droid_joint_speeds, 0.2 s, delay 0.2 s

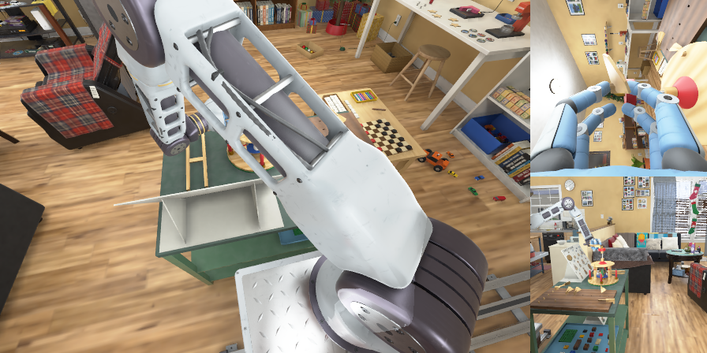R joints -36 56 100 -83 91 -24, 806 115 290, 49 -87 -3, -3 2 -100, 17, tips 19 -18 146, 18 16 146, -18 12 145, -18 -12 145. Torso joints 504. Base. Camera 230 174 703, 55 -13 -82, -22 -98 0

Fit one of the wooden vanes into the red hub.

[0.00, 0.03, -0.01, 0.00, 0.00, 0.02, 0.98, 0.000, -0.010, 0.006, 0.005, 0.017, 0.007, 0.000, 0.000, 0.000, 0.000, 0.000, 0.000, 0.000, 0.000, 0.000, 0.00]
